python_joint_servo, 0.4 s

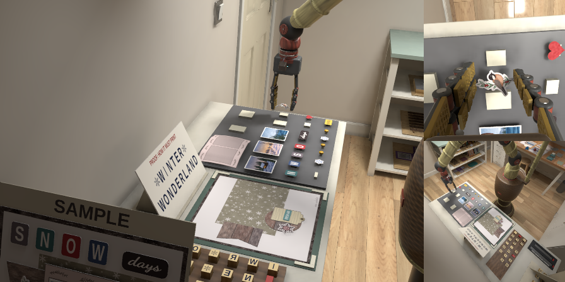R joints 33 38 27 67 0 48 59, 614 -377 67, -1 0 -100, -100 3 1, 54. Torso joints 231. Base. Camera 415 1258 729, 24 -86 -45, -96 -29 4
arm.servo_j([0.573, 0.657, 0.475, 1.177, -0.001, 0.834, 1.026])
arm.gripper.move(0.054)
torso.move(0.231)
base.move(0.000, 0.000, 0.000)

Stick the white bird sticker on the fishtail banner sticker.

arm.servo_j([0.453, 0.528, 0.536, 1.318, -0.001, 0.761, 1.138])
